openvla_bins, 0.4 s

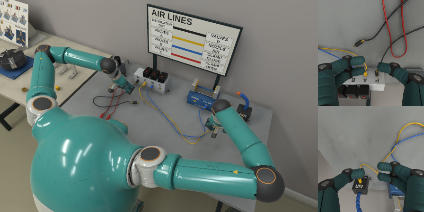R 284 113 988, 22 44 87, -87 -31 38, 23, tips 0 -20 129, 12 19 131, -12 20 131. L -183 -91 1179, 21 40 90, -83 -41 37, 23, tips 0 21 129, 12 -19 130, -12 -19 130. Base. Camera 943, 2 -64 -76

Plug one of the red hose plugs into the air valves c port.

128 128 128 128 128 128 46 128 128 128 128 128 128 128 128 128 112 146 116 144 165 212 47 128 128 128 128 128 128 128 128 128 128 128 128
